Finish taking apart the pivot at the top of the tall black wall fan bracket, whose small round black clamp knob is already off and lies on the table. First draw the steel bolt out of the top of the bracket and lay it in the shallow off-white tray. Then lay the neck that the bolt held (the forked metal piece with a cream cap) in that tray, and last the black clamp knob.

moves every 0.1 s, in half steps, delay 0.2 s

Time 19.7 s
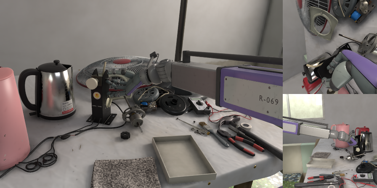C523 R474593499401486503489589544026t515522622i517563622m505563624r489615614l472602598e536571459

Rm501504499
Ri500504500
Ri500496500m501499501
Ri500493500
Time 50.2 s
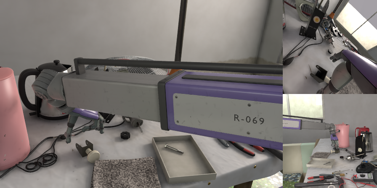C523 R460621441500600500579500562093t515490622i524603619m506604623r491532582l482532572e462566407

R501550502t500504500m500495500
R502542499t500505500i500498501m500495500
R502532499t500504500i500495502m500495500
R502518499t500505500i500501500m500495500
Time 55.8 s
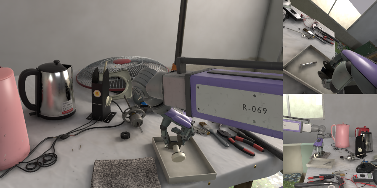C523 R536621433500600500599500513034t515518622i524566623m507567622r492528565l484531557e525567407

R500540500
R500522500
Rt504529492r499501498
hold
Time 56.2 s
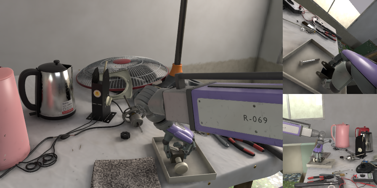C523 R536632433500600500599500513034t515518622i524566623m507567622r492528565l484531557e524574408

hold
R502498499t502518496i499491498m499493498r500500499
Rt500503500i500498500m500499500r500499500
R502496499t500499500i500501500m500501500
hold
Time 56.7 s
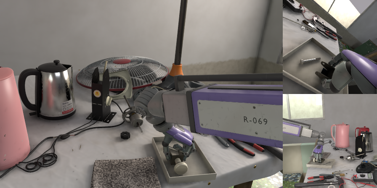C523 R536633433500600499599500513034t515517622i524566623m506567622r492528564l483531556e524575407

Rt500500499i500501500m500501500
R501494502t500500499i500501500m500501500
R501474502t500497500i500504500m500504500
R500454503t500494500i500510499m500509500r500500503l500500502
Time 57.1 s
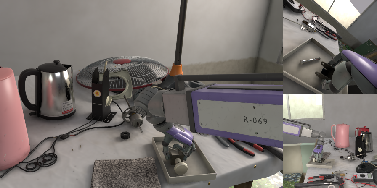C523 R536632433500600500599500513038t515515622i524568623m507569622r492528565l483531556e524574407

R485438513501496502500t500493500i500514499m500512500r499502507l499500508
R464438528500494500500i500513499m500512500l500500506
R439456548500492500500t500498500i500508500r500501505l499501509
R422478562500490500500t500501500r500501503l500501505
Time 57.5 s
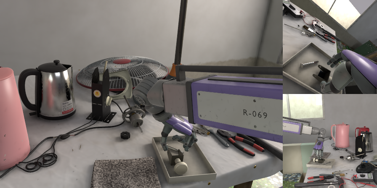C523 R533621436500600500599500515058t515508622i524581623m507581622r492529571l483531562e522565409

R413492571500488500500t500503500r500501503l499501505
R411496572501488502500r500501503
R410498571501490502500r500501503l500501502
R412500569501490502500l500501502
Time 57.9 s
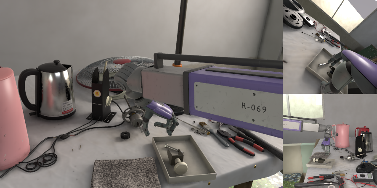C523 R516618450500600499597500523059t515510622i524585623m507584622r492530575l482532567e506563422

R415508567501490502500l501500503
R427518559501492502500
R443524545
R461520532501498502500
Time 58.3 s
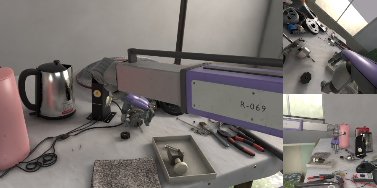C523 R500619462500600499596500528059t515511622i524585623m507584622r492531578l482532570e493564431

R482512515
hold
hold
hold
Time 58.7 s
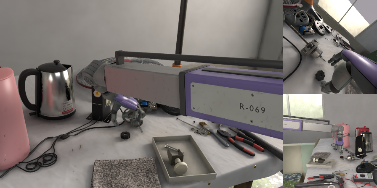C523 R492623468500600500596500530059t515511622i524585623m507584622r492531578l482532570e484568438

hold
R502516499
R500536500
R498546501
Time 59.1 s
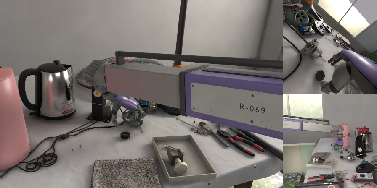C523 R493624468500600500596500530059t515511622i524585623m507584622r492531578l482532570e485569438

R498544501
R502536499
R502526499
R502512499
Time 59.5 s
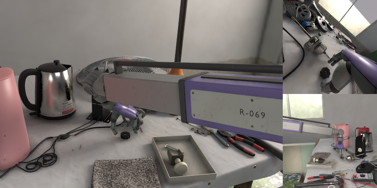C523 R492634468500600500596500530059t515511622i524585623m507584622r492531578l482532570e484578438

hold
hold
hold
Rt500502500i500496500m500497500
Rt500503500i500494500m500495500
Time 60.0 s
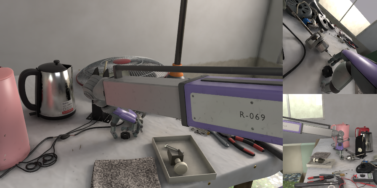C523 R492636468500600500596500530059t515511622i524585623m507584622r492531578l482532570e484579438

Rt500503500
Rt500503500i500495500m500496500
Rt500503500i500495500m500496500
Ri500495500m500496500
Rt500503500i500495500m500496500
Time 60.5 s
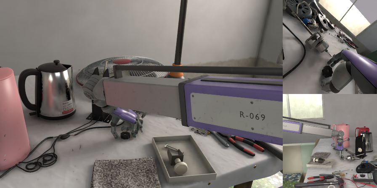C523 R492636468500600500596500530049t515514622i524578623m507579622r492531578l482532570e484579438

Rt500503500i500495500m500496500
Rt500503500i500495500m500496500
Rt500503500i500495500m500496500
Rt500504500i500495500m500496500
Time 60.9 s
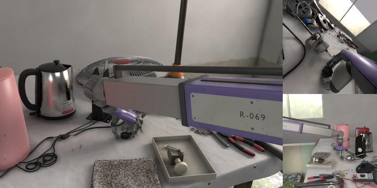C523 R492636468500600500596500530040t515518622i524572623m507574622r492531578l482532570e484579438

Rt500504500i500495500m500496500
Rt500504500i500495500m500496500
Rt500499500i500499500m500496500
Rt500499500m500496501
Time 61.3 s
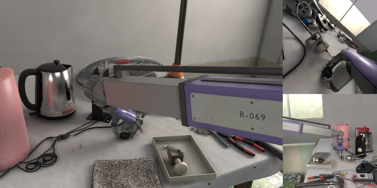C523 R492636468500600500596500530032t515521622i524567623m507569622r492531578l482532570e484579438

Rm500496501
Rt500502500i499499500m499500500
Rt501510499i499493499m499498499r500500499l500500499
Rt501517496i499490498m499495497r500499496l501500497
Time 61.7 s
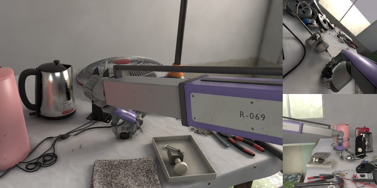C523 R492636468500600500596500530032t515519622i524566623m507565624r492531578l482532570e484579438

Rt501520494i499488497m500491496l502499496
Rr500499496l502499496
Rt502519495i498488497m500490497r500499496l502499496
Rr500499496l501499496
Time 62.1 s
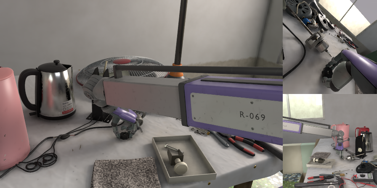C523 R492636468500600500596500530027t515522622i524564623m506565622r492530575l483531567e484579438

Rr500499496l501499496
Rt502520495r500499496l501500496
R503484500r500499496
R503460500r500499496l500500498
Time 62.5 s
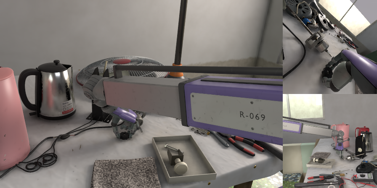C523 R492636468500600500596500530027t515522622i524563623m506564623r492529571l484530562e484579438

R504436499500502500500r500499496l500500498
R504420499500504500500
R523424494500510500500
R552436488500518500500m500491496r499500497l500501499
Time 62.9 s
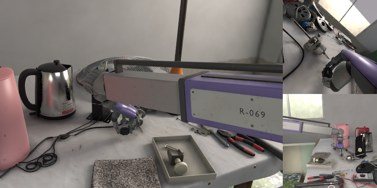C523 R492629468500600500596500529027t515522622i524563623m506565623r492528568l484530559e484573438

R585456482500524500500
R607480478500530500500
R616496477500534500500
R618500476499534498500
